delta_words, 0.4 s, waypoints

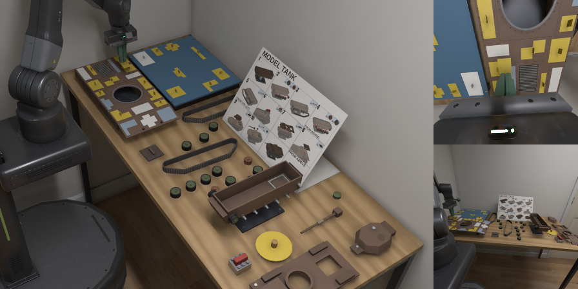R -287 1192 1742, 1 100 0, -83 1 -55, 1. Base. Camera 2102, 4 68 73, 100 -5 0

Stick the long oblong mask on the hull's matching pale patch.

R left 103 down 1 near 29 tipleft 1 close 1 B500500500
